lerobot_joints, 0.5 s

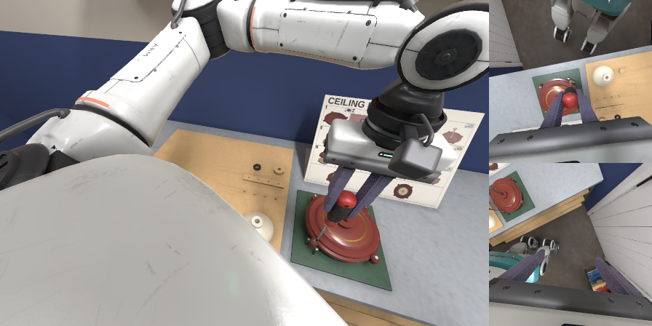R joints 18 132 14 105 -40 107 -159, 272 -380 430, 0 0 -100, 0 -100 0, 128. L joints 110 30 -92 111 109 -90 -67, 376 79 226, 0 -2 -100, -52 86 -1, 31. Torso joints 357. Base. Head 49 46. Camera 122 61 527, 45 53 -72, 76 -65 0
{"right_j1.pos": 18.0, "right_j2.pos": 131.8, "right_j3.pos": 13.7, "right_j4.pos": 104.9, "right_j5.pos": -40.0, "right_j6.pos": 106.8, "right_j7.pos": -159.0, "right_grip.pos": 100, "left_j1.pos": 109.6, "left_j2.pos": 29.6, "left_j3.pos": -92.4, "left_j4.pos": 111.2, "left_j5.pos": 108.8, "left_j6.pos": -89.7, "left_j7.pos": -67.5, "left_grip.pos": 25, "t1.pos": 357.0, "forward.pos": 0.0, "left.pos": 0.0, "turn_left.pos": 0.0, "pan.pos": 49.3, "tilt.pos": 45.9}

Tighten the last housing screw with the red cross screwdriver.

{"right_j1.pos": 17.9, "right_j2.pos": 132.0, "right_j3.pos": 13.8, "right_j4.pos": 104.7, "right_j5.pos": -39.9, "right_j6.pos": 106.8, "right_j7.pos": -159.1, "right_grip.pos": 100, "left_j1.pos": 104.7, "left_j2.pos": 29.3, "left_j3.pos": -87.4, "left_j4.pos": 111.5, "left_j5.pos": 105.3, "left_j6.pos": -94.2, "left_j7.pos": -126.7, "left_grip.pos": 0, "t1.pos": 356.0, "forward.pos": -0.1, "left.pos": 0.0, "turn_left.pos": 0.0, "pan.pos": 49.1, "tilt.pos": 45.9}
